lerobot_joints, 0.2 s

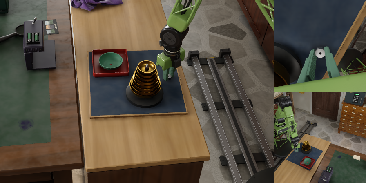R joints 6 38 127 0 14 -155, 679 -68 15, 0 0 -100, -52 -86 0, 24. Torso joints 581. Camera 399 1276 1332, 20 -67 -72, -94 -34 5
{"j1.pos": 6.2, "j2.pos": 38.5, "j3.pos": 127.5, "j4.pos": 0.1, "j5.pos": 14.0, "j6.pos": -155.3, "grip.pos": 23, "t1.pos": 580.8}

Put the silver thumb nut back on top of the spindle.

{"j1.pos": 6.2, "j2.pos": 37.8, "j3.pos": 127.4, "j4.pos": 0.1, "j5.pos": 14.7, "j6.pos": -155.3, "grip.pos": 20, "t1.pos": 580.9}
